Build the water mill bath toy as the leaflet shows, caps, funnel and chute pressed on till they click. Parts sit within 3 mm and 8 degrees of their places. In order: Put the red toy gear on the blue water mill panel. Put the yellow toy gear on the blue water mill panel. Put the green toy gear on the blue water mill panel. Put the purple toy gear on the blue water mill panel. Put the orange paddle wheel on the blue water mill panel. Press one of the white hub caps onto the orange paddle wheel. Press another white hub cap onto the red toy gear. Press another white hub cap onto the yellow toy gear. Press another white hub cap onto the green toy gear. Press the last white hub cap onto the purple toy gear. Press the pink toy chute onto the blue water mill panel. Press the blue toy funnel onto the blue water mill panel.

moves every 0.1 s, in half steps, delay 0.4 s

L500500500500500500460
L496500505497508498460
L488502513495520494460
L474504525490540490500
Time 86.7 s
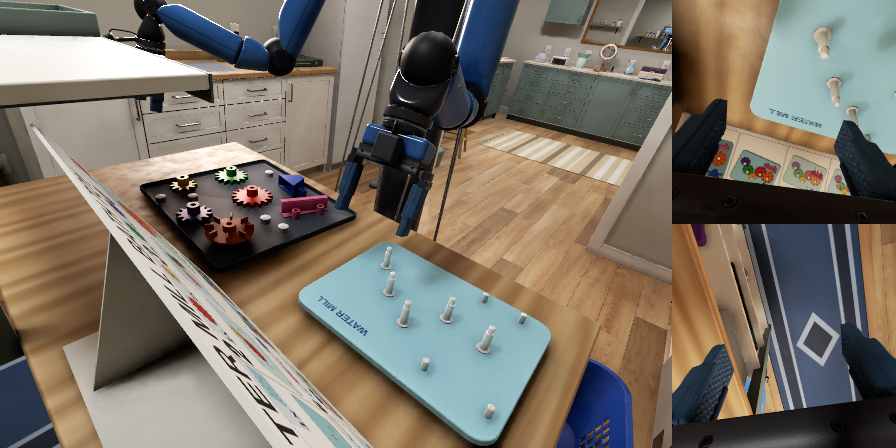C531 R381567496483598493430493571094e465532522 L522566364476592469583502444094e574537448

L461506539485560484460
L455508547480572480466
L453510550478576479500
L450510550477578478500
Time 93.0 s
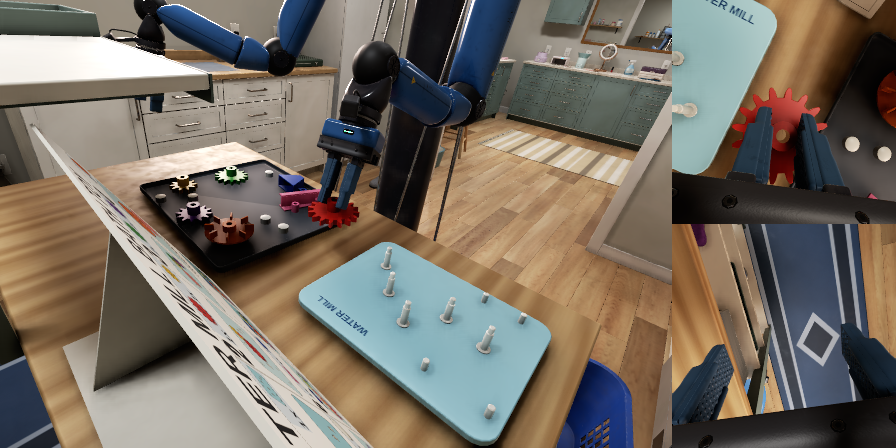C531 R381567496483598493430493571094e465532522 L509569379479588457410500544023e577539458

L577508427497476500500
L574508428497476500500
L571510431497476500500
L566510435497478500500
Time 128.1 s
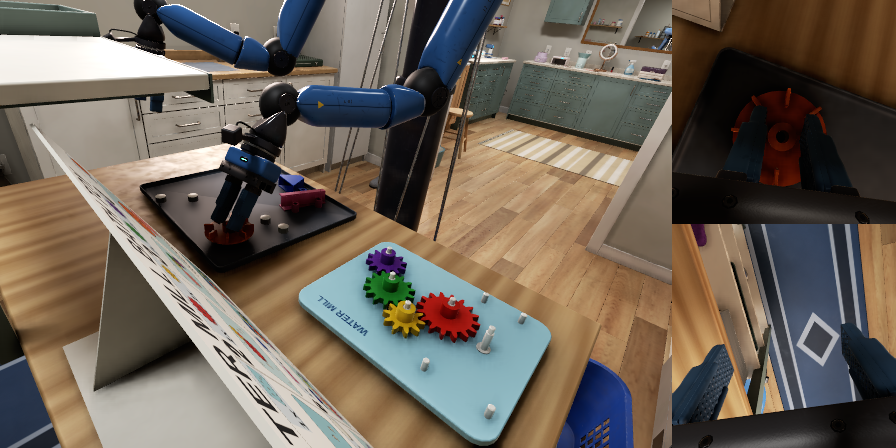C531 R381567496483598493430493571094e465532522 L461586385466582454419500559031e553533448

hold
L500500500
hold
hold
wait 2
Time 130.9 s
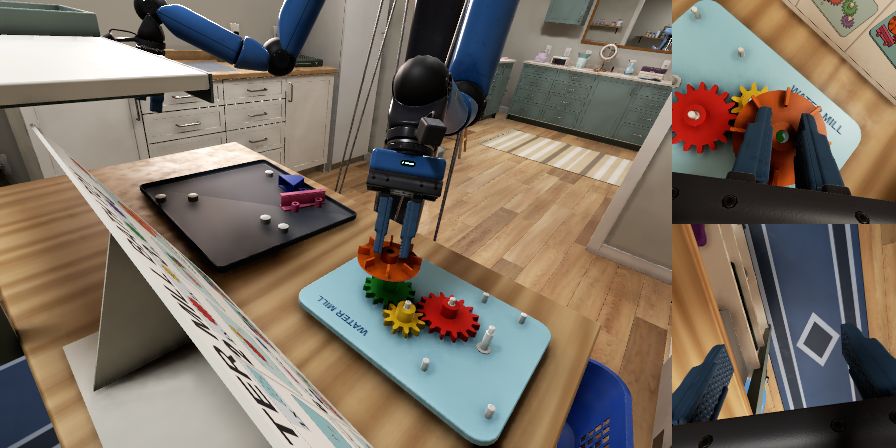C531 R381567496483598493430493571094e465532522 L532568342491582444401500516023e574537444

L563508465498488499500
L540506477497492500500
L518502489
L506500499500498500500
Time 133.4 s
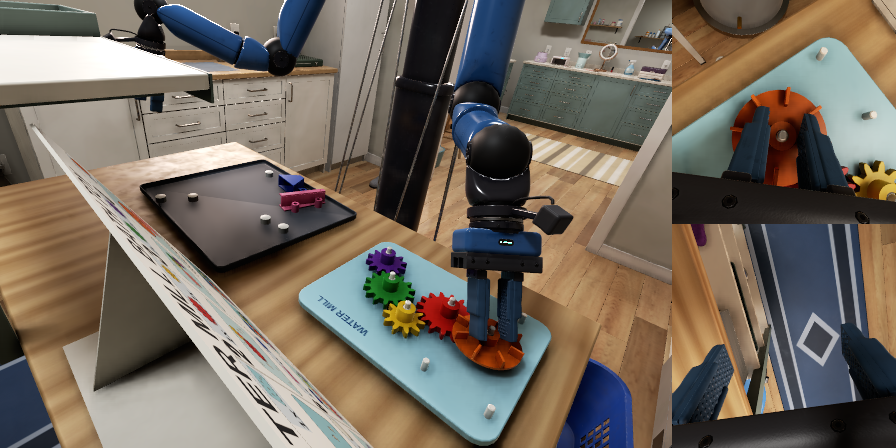C531 R381567496483598493430493571094e465532522 L559583327502581442400500497032e577535438

hold
hold
L500490500
L500476500
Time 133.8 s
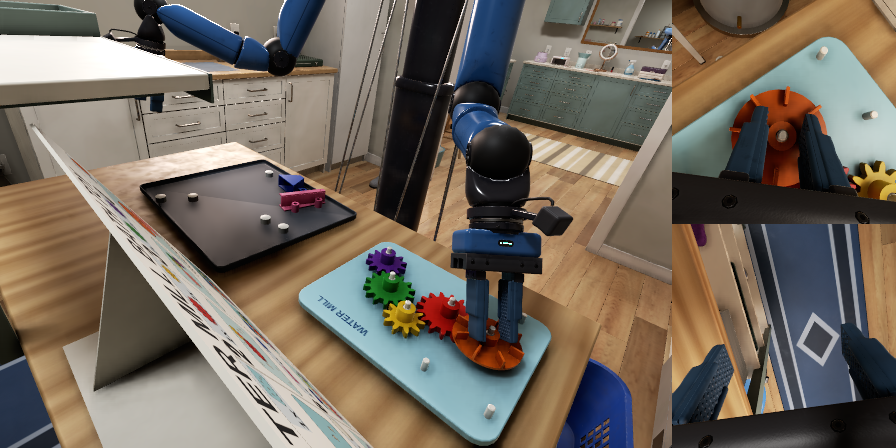C531 R381567496483598493430493571094e465532522 L559583326502581442400500497029e577535438

L491466508503502500507
L473464522503508500500
L455470541504514498500
L435478557504518498500
L424486565504522498500
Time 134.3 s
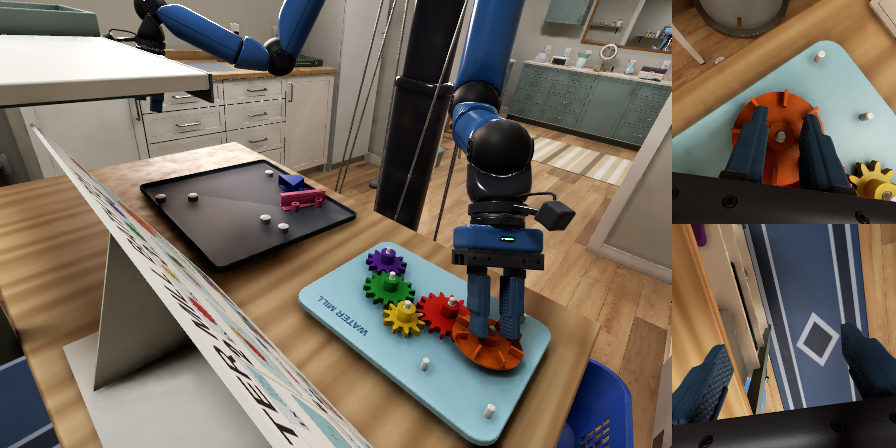C531 R381567496483598493430493571094e465532522 L559580326502581442400500497029e577535438

L421490569506522499500
L421492569506522499500
L420494570506524499500
L420496570506524499500
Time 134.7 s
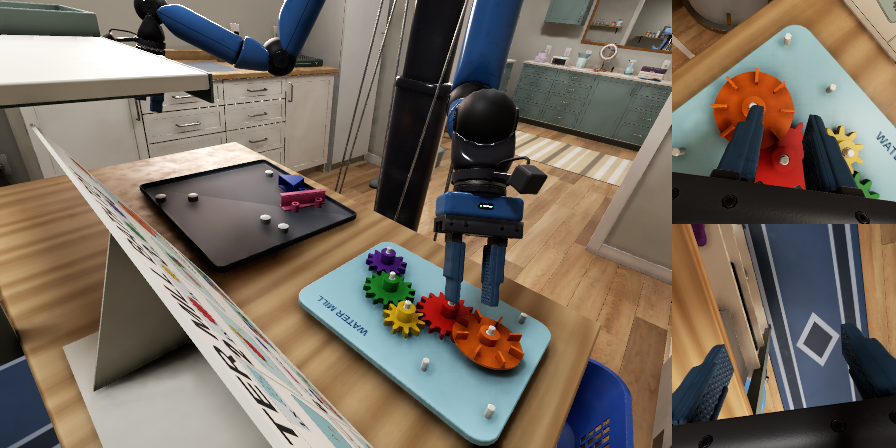C531 R381567496483598493430493571094e465532522 L548573336496583444400501509036e576537445

L420500570504524498500
L420504570503524500500
L420508570502524501500
L420514570502524501500
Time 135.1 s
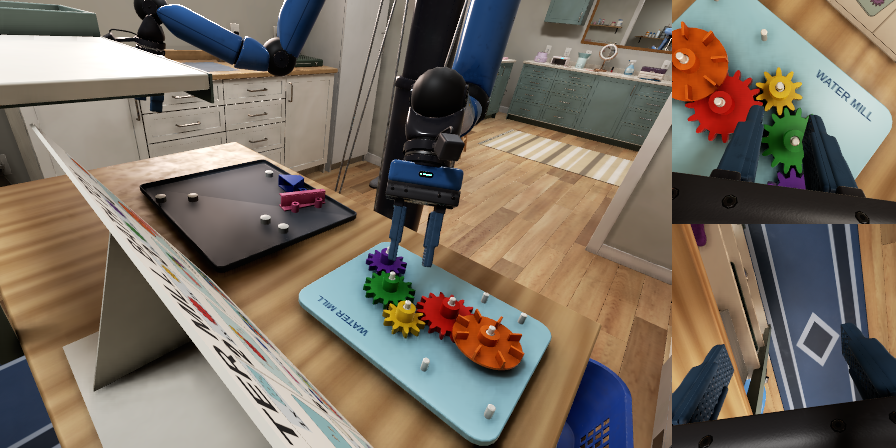C531 R381567496483598493430493571094e465532522 L532571350489585448403502524036e576538449

L421518569503524502500
L423520567503524502500
L423524567502524501500
L424526565500522503500
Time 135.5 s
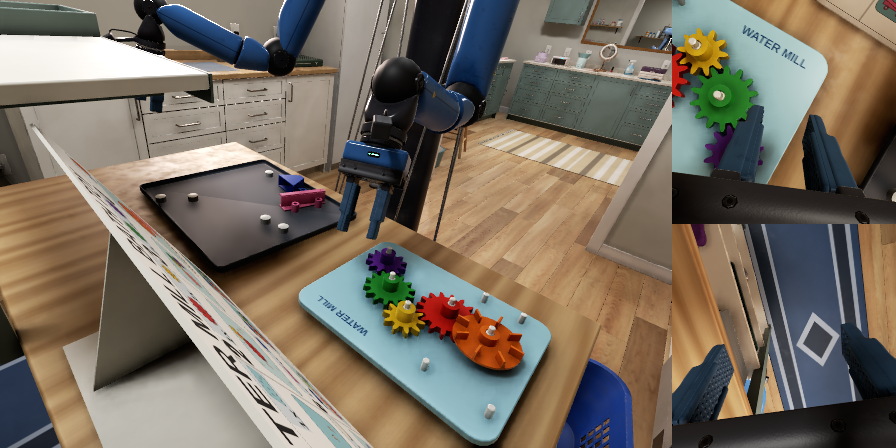C531 R381567496483598493430493571094e465532521 L515572366481586453409502541036e576538454

L428524563500522503500
L441520553500518503500
L458514536500512503500
L477508520500508503500
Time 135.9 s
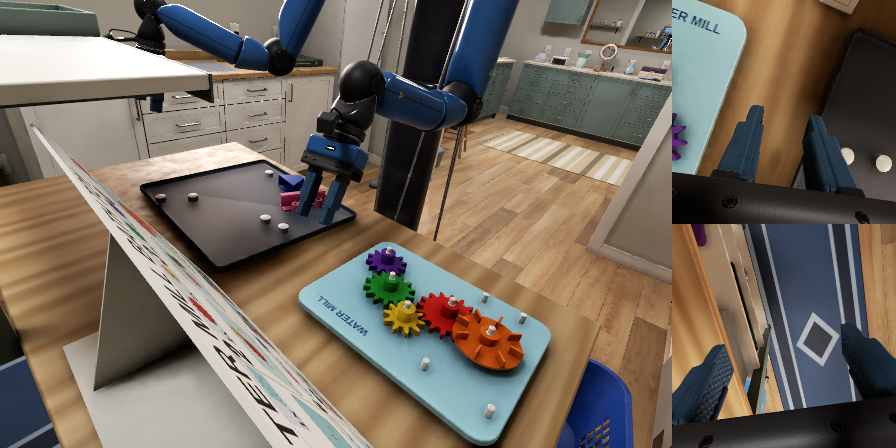C531 R381567496483598493430493571094e465532522 L498577381473586458418501557036e575538456

L491504508500504500500
hold
hold
hold
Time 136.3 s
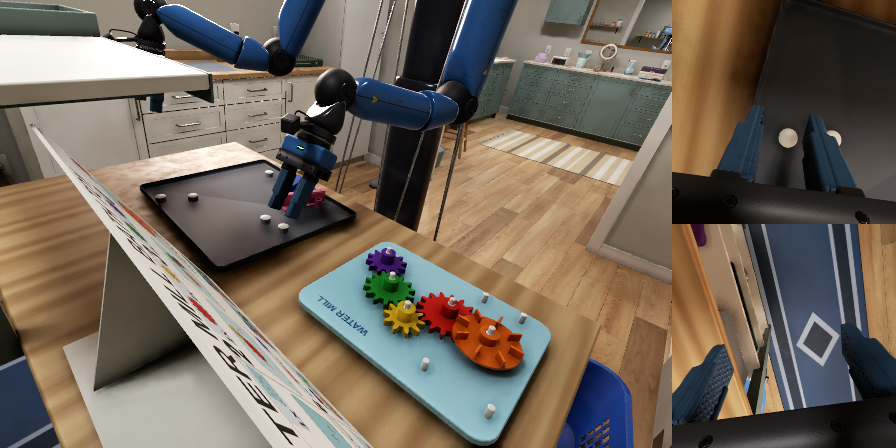C531 R381567496483598493430493571094e465532522 L485581392466586462425500567036e573538456

L501508498
L503518500
L503528500502500501500
L503532500
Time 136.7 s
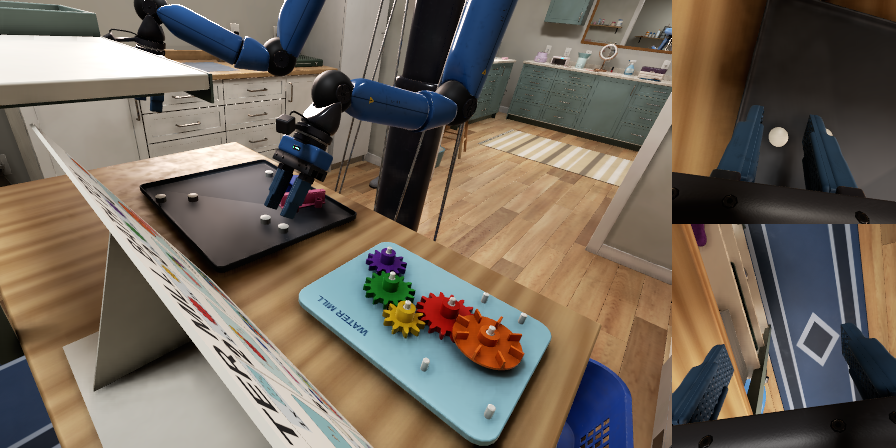C531 R381567496483598493430493571094e465532522 L484582393466586462427501568036e572538456

L503528500
L502522501
hold
L500502500
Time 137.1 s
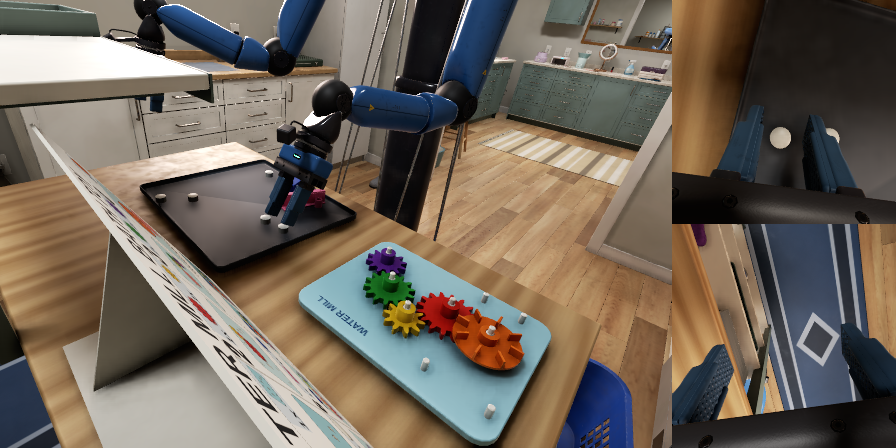C531 R381567496483598493430493571094e465532522 L484587393465586463427500568036e573538456

hold
L500500500499500502464
hold
hold
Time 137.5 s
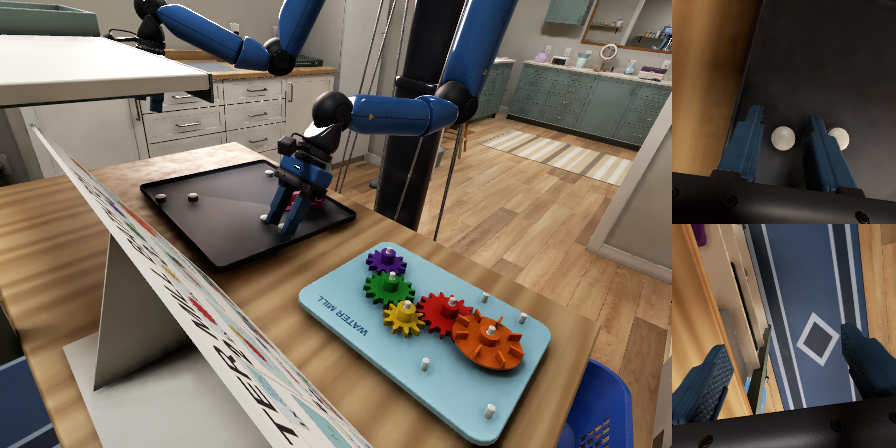C531 R381567496483598493430493571094e465532522 L484590393465586463427500568036e573538457

L500498500
hold
hold
hold
hold
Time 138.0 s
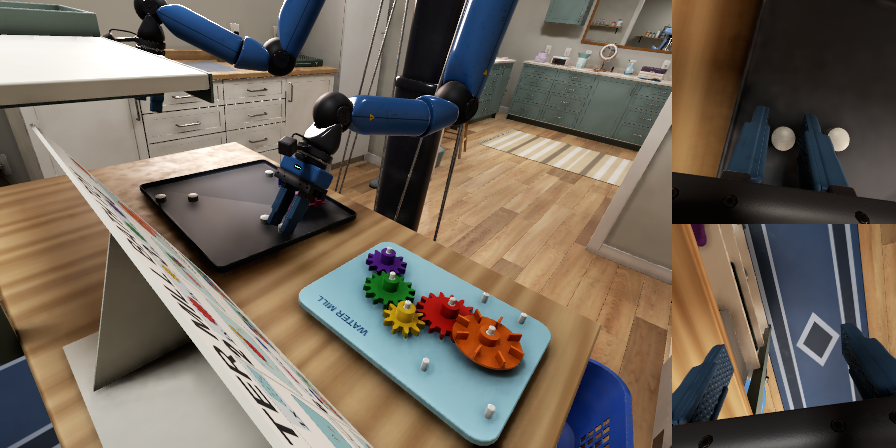C531 R381567496483598493430493571094e465532522 L484590393464586462427500568019e573538457

L500484500
L503466500
L512454491501496498500
L527450478501492498500
L547458457501486498500
L567468440502480497500
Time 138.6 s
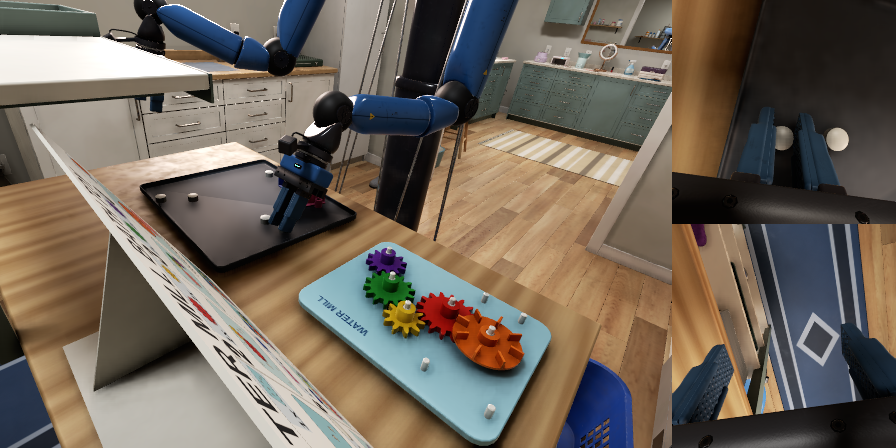C531 R381567496483598493430493571094e465532522 L484589393464585462427499568019e573538457

L576474432502476497500
L577476430501476498500
L580478430501476498500
L580480430501474498500
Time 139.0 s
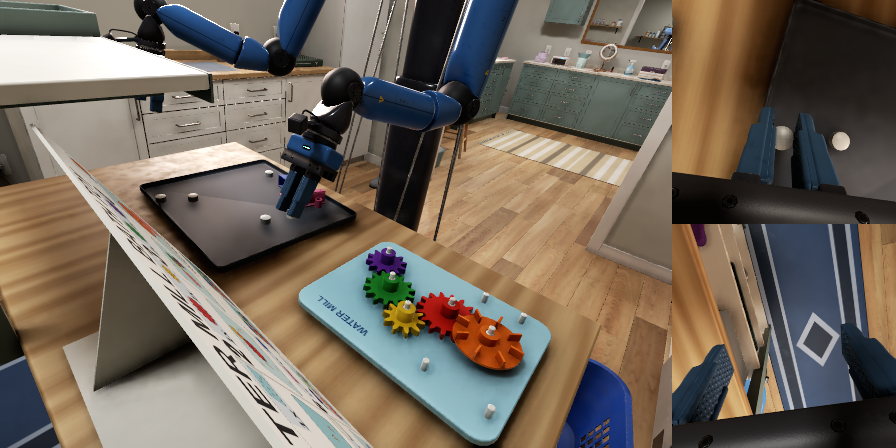C531 R381567496483598493430493571094e465532522 L490579388467586461423499563019e574538457

L580484430500474497500
L581488428500474497500
L581494428498474499500
L581498428498476499500
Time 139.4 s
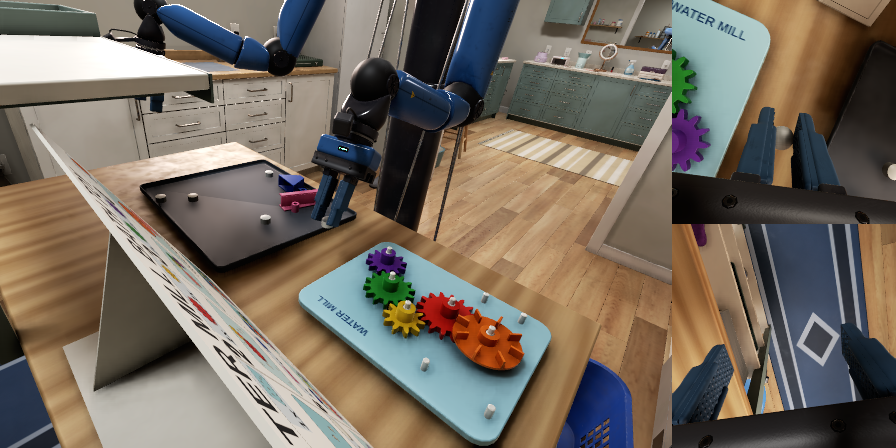C531 R381567496483598493430493571094e465532522 L509573371476587457412499547019e575538454

L581502428498476499500
L580504430497476500500
L580506430497476500500
L580510430497476500500
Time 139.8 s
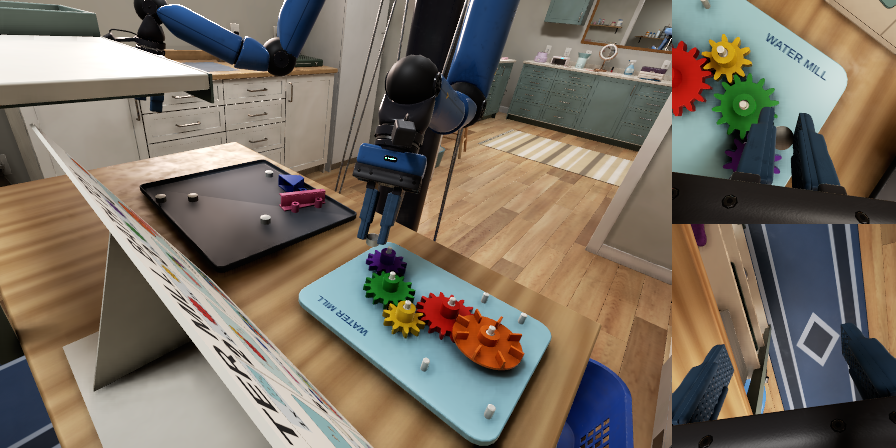C531 R381567496483598493430493571094e465532522 L527571355486587453404500529019e575537448

L577512433496478499500
L571512438496480499500
L553510455497484500500
L534506471498490499500
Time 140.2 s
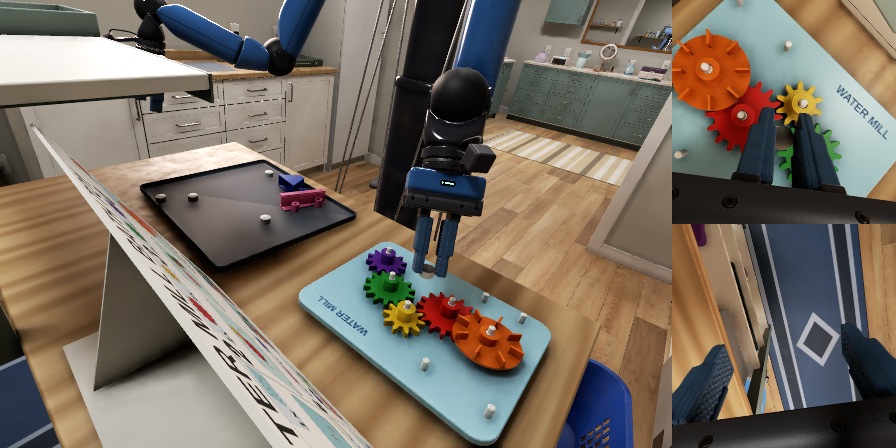C531 R381567496483598493430493571094e465532522 L543572341493587451401499513019e575536443

L515502486498494499500
hold
L499498502
hold
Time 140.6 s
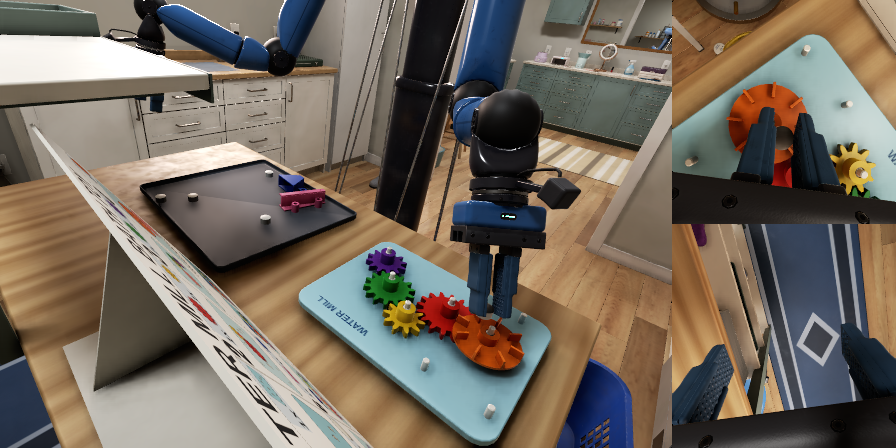C531 R381567496483598493430493571094e465532522 L558575328500586449400499498019e576534435

hold
hold
L501508498
L501516498
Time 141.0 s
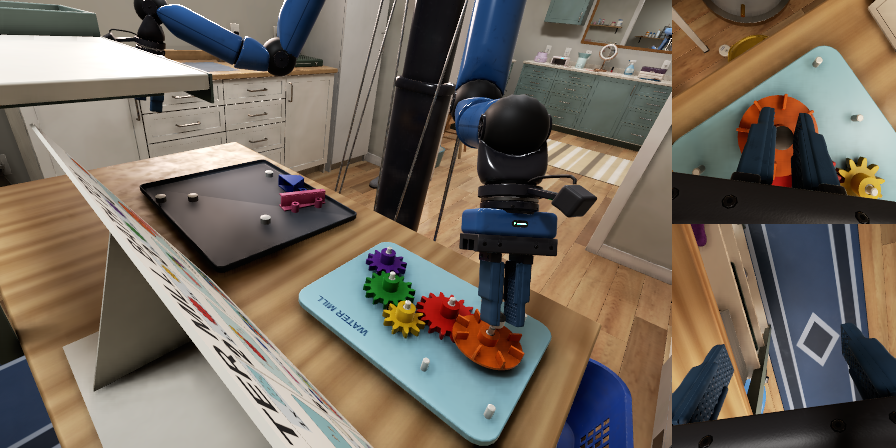C531 R381567496483598493430493571094e465532522 L560575326502586448400500496019e576534434

L500518500
L500518500
L500518500
L500518500
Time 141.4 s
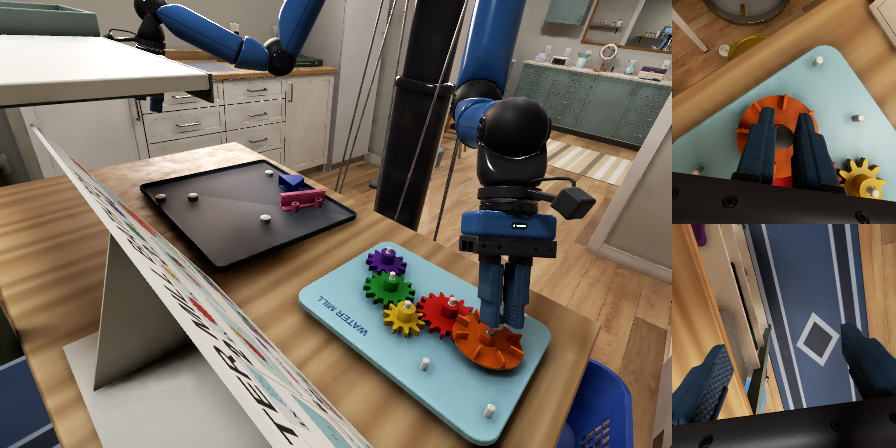C531 R381567496483598493430493571094e465532522 L560576326502586448400500496019e576534434

L500516500
hold
hold
L501506498
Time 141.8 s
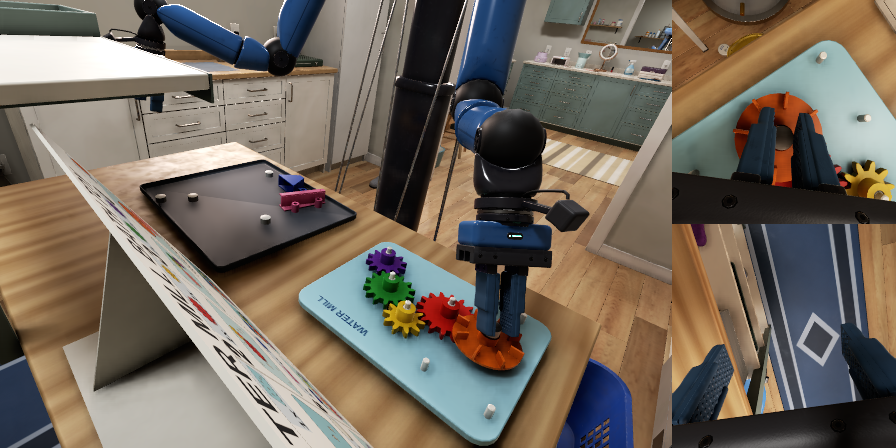C531 R381567496483598493430493571094e465532522 L560579326502585448400500496019e576534434

L500498500
L500496500
hold
hold
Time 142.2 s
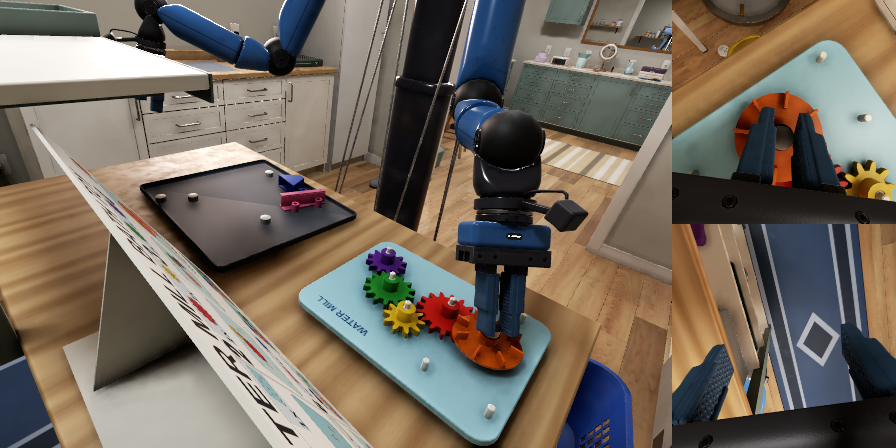C531 R381567497483598492430493571094e465532522 L560579326502585448400500496019e576534434

hold
L500496500500500500511
hold
hold
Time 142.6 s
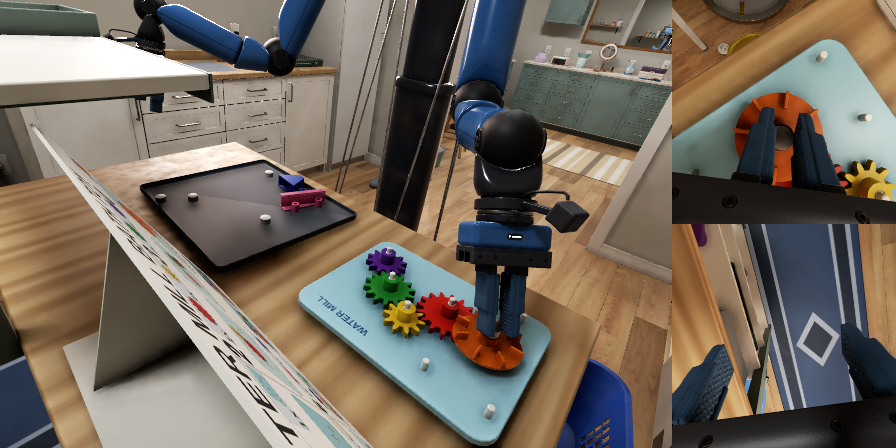C531 R381567496483598493430493571094e465532521 L560579326502586448400500496019e576534434

L500496500
hold
hold
L499496502
L494482505500502500500
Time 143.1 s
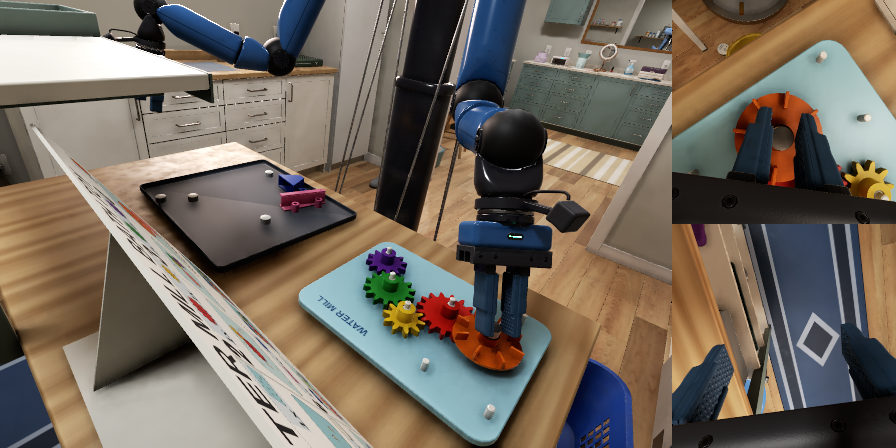C531 R381567496483598493430493571094e465532522 L560579326502586448400499496029e576534434

L482472517500506500506
L460474537503512500500
L437480555504518498500
L421484566504522498500
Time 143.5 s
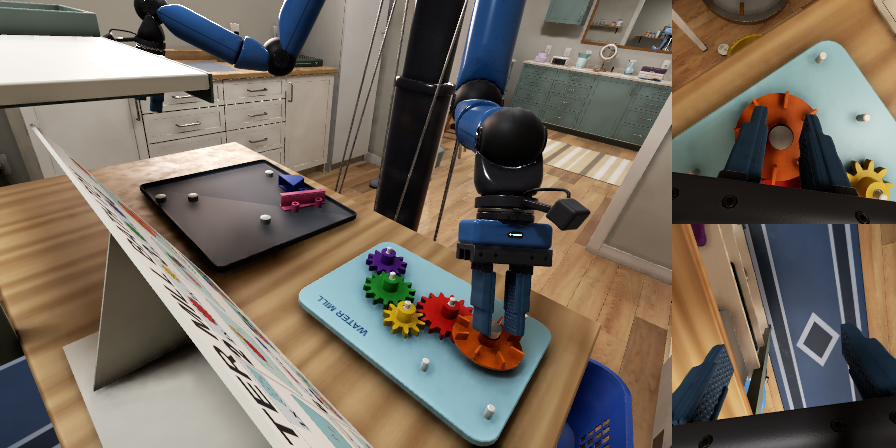C531 R381567496483598493430493571094e465532522 L559578326502586448400500496030e576534434

L416488572504524501500
L416490572504526501500
L416494572503526500500
L415496574503526500500
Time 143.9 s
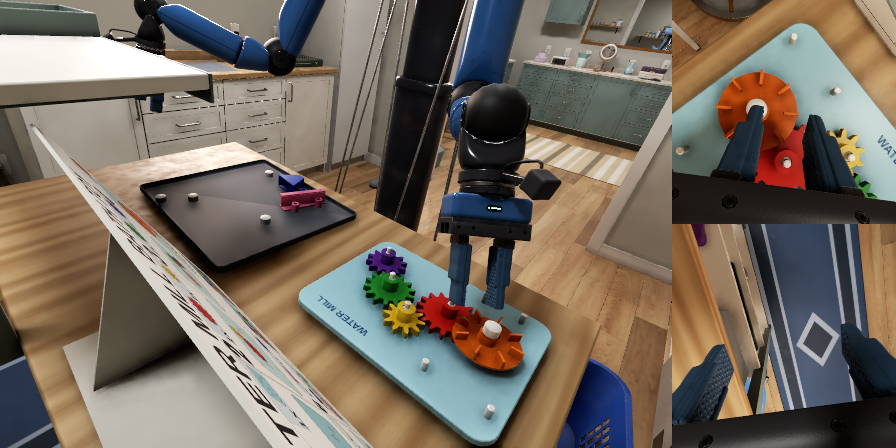C531 R381567496483598493430493571094e465532522 L551573333498586449400500504036e575535438

L415498574503526500500
L415502574502526501500
L413506573502526501500
L413510573502528501500
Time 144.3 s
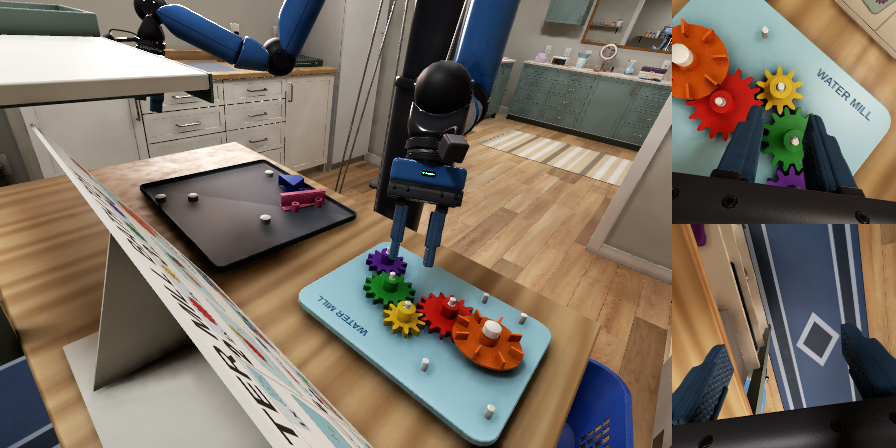C531 R381567496483598493430493571094e465532522 L530571351488588453403501525036e574537448

L416514572500528503500
L416520572500526503500
L416522572499526502500
L416524572498526503500
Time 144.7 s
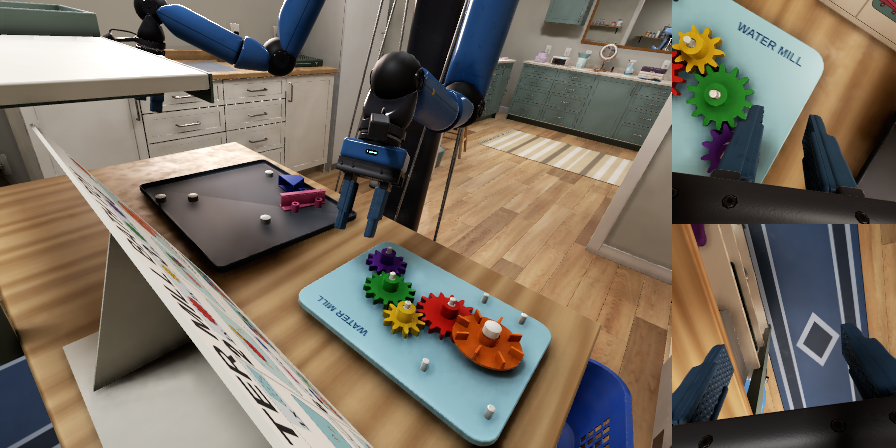C531 R381567496483598493430493571094e465532521 L514571366481588457409501542036e574538452

L417524571499524504500
L421524569499524504500
L430522560498522503500
L449516542498516503500
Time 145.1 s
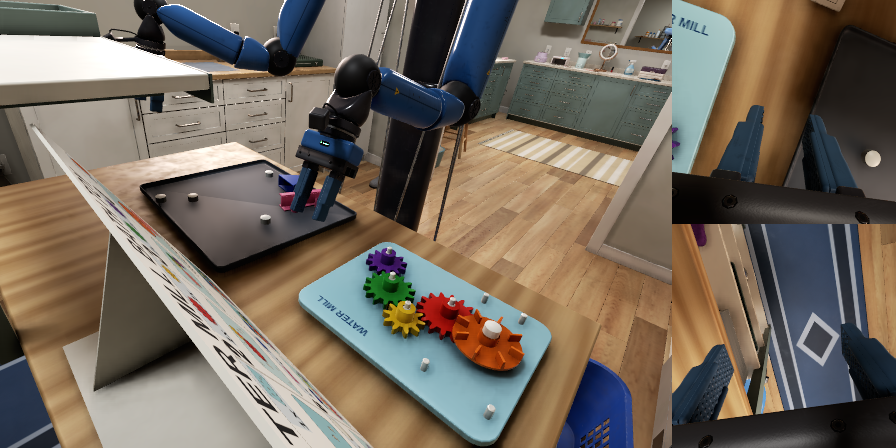C531 R381567496483598493430493571094e465532522 L495575382472588461419501559036e573538454

L469510524498510503500
L487504510
hold
hold
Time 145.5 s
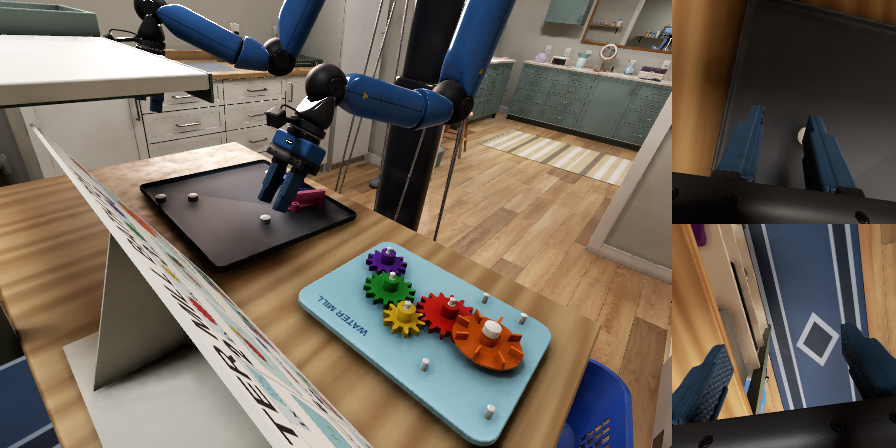C531 R381567496483598493430493571094e465532522 L478581397464586465431500572036e569538455

hold
hold
L502516501
L502534501
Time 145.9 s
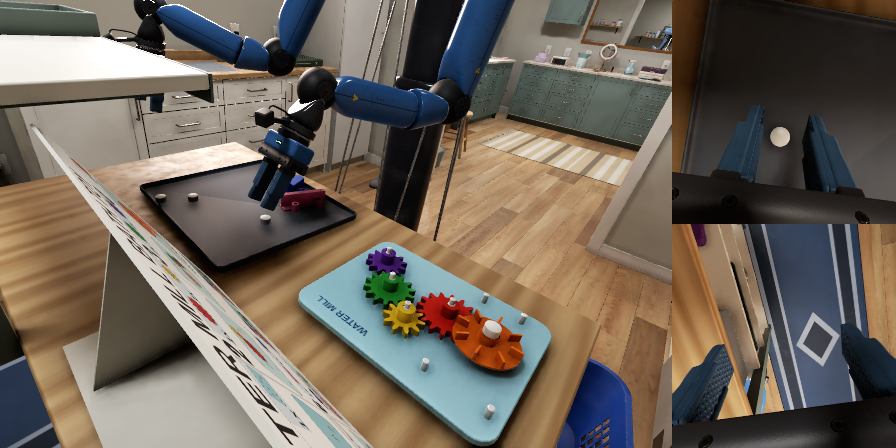C531 R381567496483598493430493571094e465532522 L474582400461585466434500575036e568538456

L500540503501500498500
L499536502
L500520500
hold
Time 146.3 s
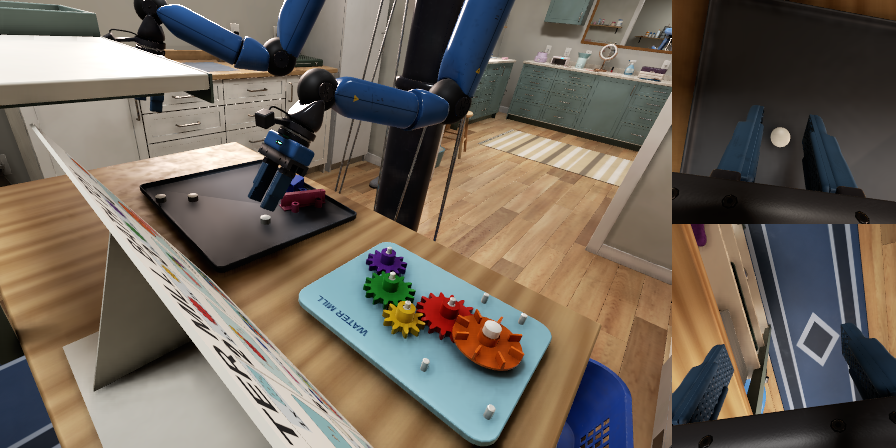C531 R381567496483598493430493571094e465532522 L474583400461585466434500575036e569538456

hold
L502500501502500501464
hold
hold
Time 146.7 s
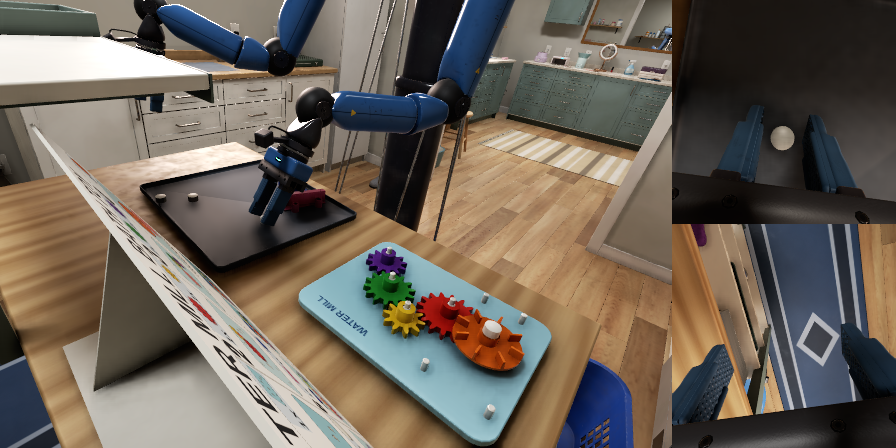C531 R381567496483598493430493571094e465532522 L474591400462586466434500575036e568538455

hold
hold
hold
hold
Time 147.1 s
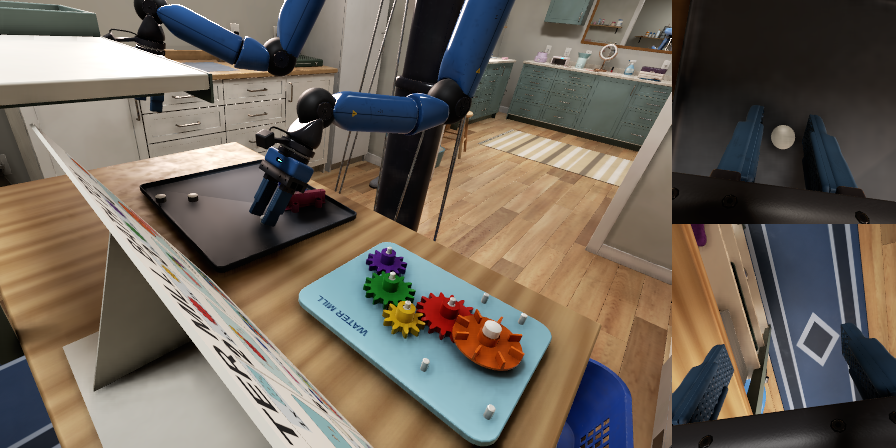C531 R381567496483598493430493571094e465532522 L474591400461586467434499575033e569538456

hold
L500484500
L501468498
L512456491500496500500
L524450481501492498500
L546456462502486497500
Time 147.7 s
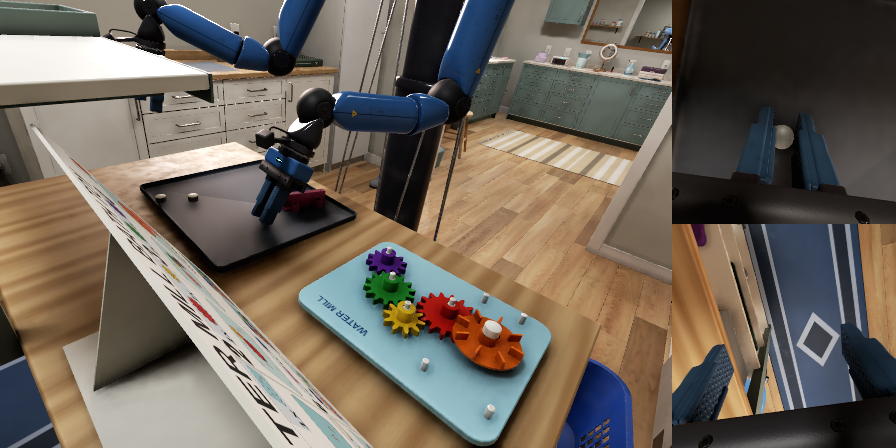C531 R381567496483598493430493571094e465532522 L474591400461586467434499575019e569538456

L565468446502478497500
L575476439501474498500
L581476435501474498500
L582476434501474498500
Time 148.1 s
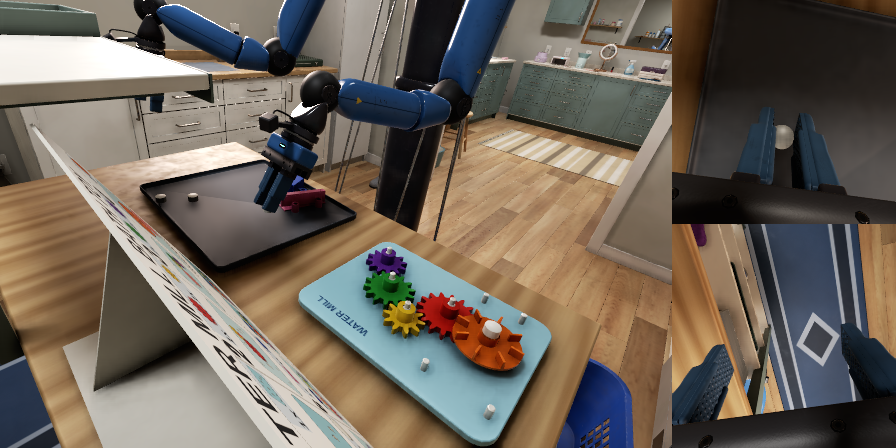C531 R381567496483598493430493571094e465532522 L477582398462586466432499573019e569538456

L581478435500474497500
L579482434500474497500
L580484433500474497500
L582488434498474499500
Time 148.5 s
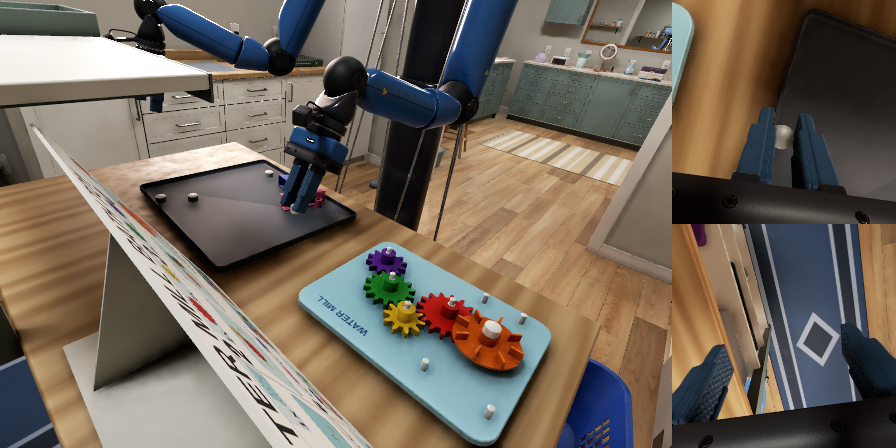C531 R381567496483598493430493571094e465532522 L493575385470587462420499560019e573538455

L582494434498474499500
L583498432498472499500
L583502432497472500500
L582508434497474500500
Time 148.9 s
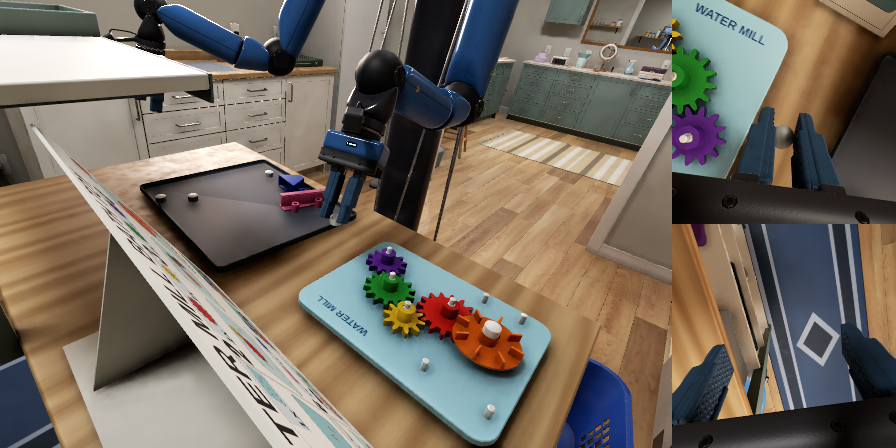C531 R381567496483598493430493571094e465532522 L513571369480588456409500541019e575538453

L581512435497474500500
L577516437496476499500
L570516443496478499500
L552512457497484500500
